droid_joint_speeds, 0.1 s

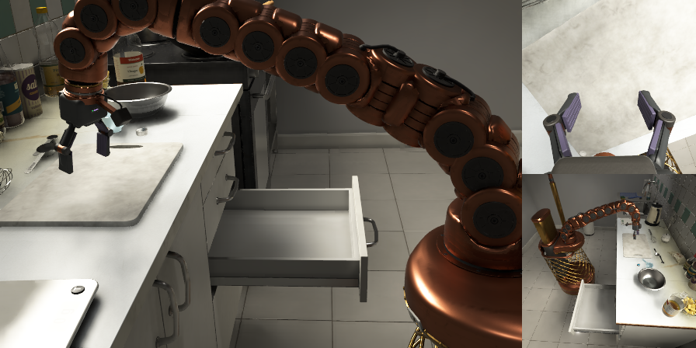R joints 18 21 -8 2 3 32 23, 775 -79 947, 19 -9 -98, -42 -91 0, 80. Torso joints 480. Camera 327 895 1336, 11 -91 -39, -99 -10 -5

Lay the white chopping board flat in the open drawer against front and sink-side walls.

[0.00, 0.00, 0.00, 0.00, 0.00, 0.00, 0.00, 0.16, -0.094]
